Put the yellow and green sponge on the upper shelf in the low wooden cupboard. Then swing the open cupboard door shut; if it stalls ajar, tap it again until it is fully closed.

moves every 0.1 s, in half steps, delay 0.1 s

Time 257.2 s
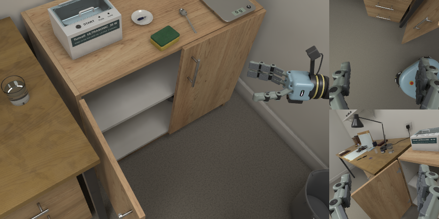C557 R570664377401510510513530595104e683602377 L486668230473590534572496569104e575643194

hold
R500504500 L500504500
R500514500e500514500 L500514500e500514500
R500526500e498526502 L502526500e500528500
R500538500e500536502 L502538500e500538500
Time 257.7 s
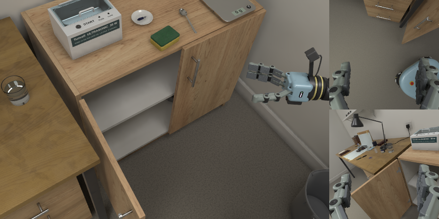C557 R570666377401510510513530595104e683604377 L486671230473590534572495570104e575644194

R500546500e501546494 L500548500e502542500
R502550500e500550492 L500552500e502544502
R502548500e501546494 L500548500e502544500
R500544500e500542498 L500542500e500542500
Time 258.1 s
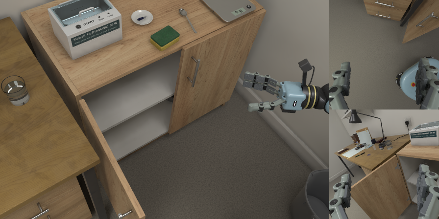C557 R570676377401510510513530595104e683613375 L486681230473590534572495570104e576653195

R500538500e499536504 L500536500e498540498
R500538500e499536504 L500536500e498540498
R500538500e498538502 L500540498e500542498
R500540500e498538502 L500540500e500542498
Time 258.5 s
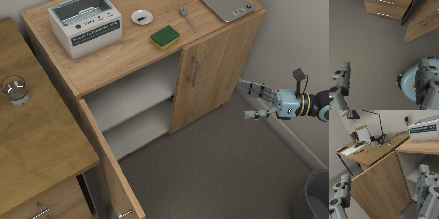C557 R570685377401510510513530595104e682622376 L486690230473590534572495570104e576662194

R500540498e498538502 L500540500e498542500
R500540500e498538502 L500540500e498542500
R500540500e498538500 L500540500e500542498
R500540500e498538502 L500540500e500542498
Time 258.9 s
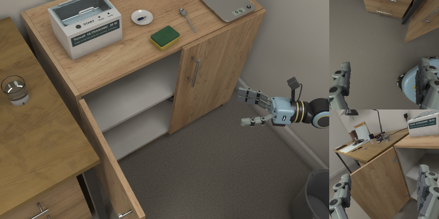C557 R570694377401510510513530595104e682631376 L486699230473590534572496570104e575671194

R500536500e497534507 L500536500e498542498
R500526500e495524515 L500526500e495538497
R500512500e498512511 L500512500e495522497
hold
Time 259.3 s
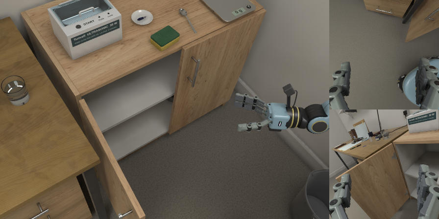C557 R570701377401510510513530595104e681638377 L486706230473590534572496570104e575680194

L500498500
hold
R500502500
hold
